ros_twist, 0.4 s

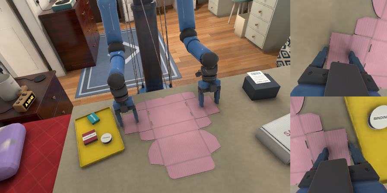R 620 -206 32, 28 6 -96, 6 -100 -5, 70. L 595 211 33, 29 -3 -96, 7 -100 5, 71. Base. Camera 1227 -104 716, -75 0 -66, 12 98 -14

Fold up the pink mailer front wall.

right_twist: {linear: {x: 0.001, y: 0.003, z: 0.008}, angular: {x: 0.01, y: 0.01, z: 0.00}}
right_gripper: {position: 0.070}
left_twist: {linear: {x: 0.003, y: -0.039, z: 0.006}, angular: {x: 0.00, y: 0.00, z: 0.00}}
left_gripper: {position: 0.070}
cmd_vel: {linear: {x: 0.000, y: 0.000}, angular: {z: 0.000}}
